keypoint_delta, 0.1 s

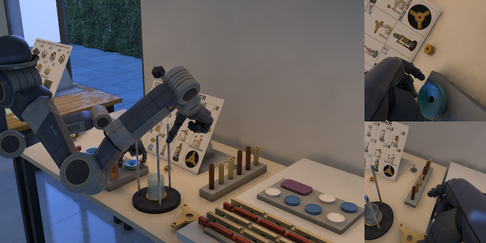R -1 455 1137, -31 90 30, 69 0 72, 72, tips 15 -12 123, 16 105 124, 6 44 74, -10 40 67, -22 39 60. L -202 718 1511, -9 98 19, -91 0 -42, 53, tips 15 0 125, 15 -94 125, 6 -43 74, -10 -40 66, -21 -40 59. Base. Camera 772, -1 35 94, 100 2 0

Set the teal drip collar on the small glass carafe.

R500500500503500503497500497t500500500i500500500m500500500r500500500l501500500 L500504500496500498504500502i500500500m500500500r500500499l500500500
